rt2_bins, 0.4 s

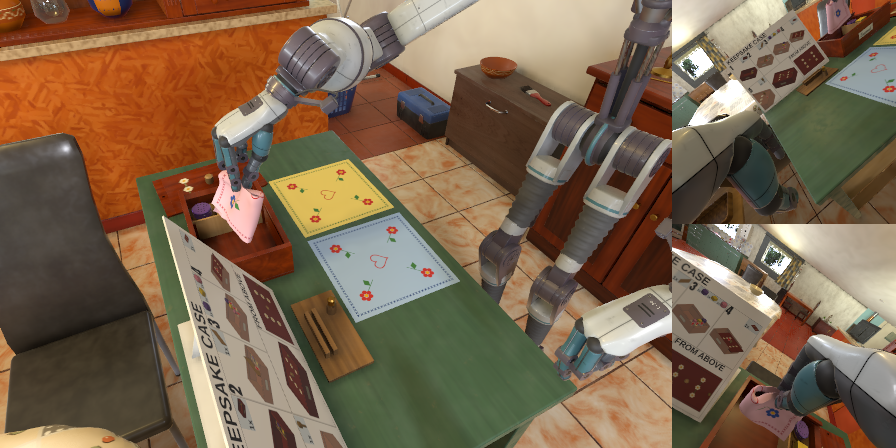R 821 -261 221, 20 -5 -98, 96 -17 20, 0, tips 22 48 155, 26 67 156, 9 56 78. L 551 323 104, 0 0 -100, -94 35 0, 33, tips 21 -21 153, 21 -95 154, 9 -54 93. Base. Camera 1061 368 695, -44 -60 -67, -81 59 0

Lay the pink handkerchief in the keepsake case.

0 140 113 128 128 128 124 255 128 128 128 128 128 128 128 128 128 128 128 128 128 128 128 184 128 128 128 128 128 128 128 128 128 128 128 128
